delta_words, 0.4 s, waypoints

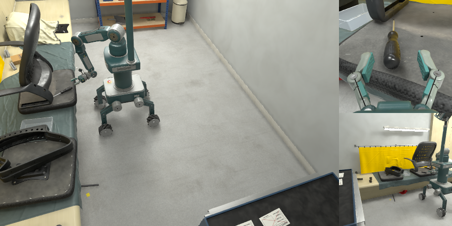R -770 1443 1559, -72 4 -69, -69 0 72, 54. Base. Camera 1569, 7 75 65, 100 -9 0

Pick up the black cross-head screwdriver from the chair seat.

R left 8 down 34 near 18 tipaway 1 tipright 1
